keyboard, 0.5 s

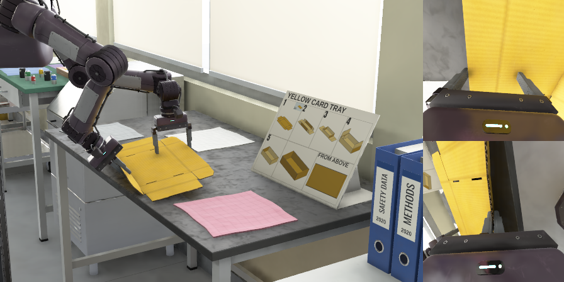R -276 695 2043, 65 72 23, -68 69 -23, 2. L -134 676 2260, 7 100 3, -94 7 -32, 110. Base. Camera 1523, 0 28 96, 100 0 0

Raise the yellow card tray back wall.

R> x2 L> d9 w3 x1
